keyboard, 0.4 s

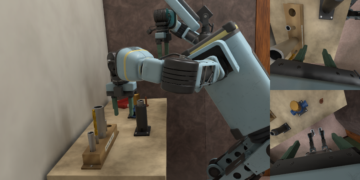R 148 117 1338, 0 100 0, 41 0 91, 110. L -68 293 919, 0 100 1, 96 0 -29, 53. Base. Camera 445, -2 22 98, 100 8 0

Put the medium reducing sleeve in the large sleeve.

L> a45 r3 s83 q4 x3
